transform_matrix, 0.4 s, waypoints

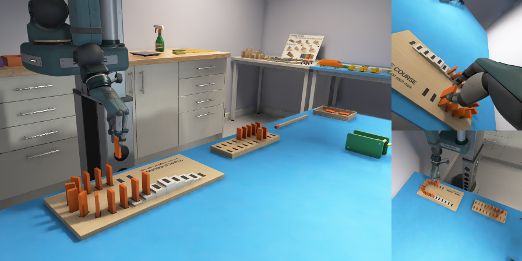R 62 416 130, 4 2 -100, -2 100 2, 8, tips 15 31 124, 16 64 126, 7 44 68. Base. Camera 459 1174 433, -63 -71 -31, -75 66 2
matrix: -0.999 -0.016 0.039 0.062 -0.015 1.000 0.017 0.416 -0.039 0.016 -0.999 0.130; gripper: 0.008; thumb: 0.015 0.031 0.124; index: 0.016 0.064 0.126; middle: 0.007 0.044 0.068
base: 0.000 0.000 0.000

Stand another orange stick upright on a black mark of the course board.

matrix: -0.999 -0.013 0.041 0.064 -0.012 1.000 0.021 0.423 -0.041 0.021 -0.999 0.088; gripper: 0.000; thumb: 0.015 0.037 0.124; index: 0.016 0.058 0.125; middle: 0.007 0.044 0.069
base: 0.000 0.000 0.001
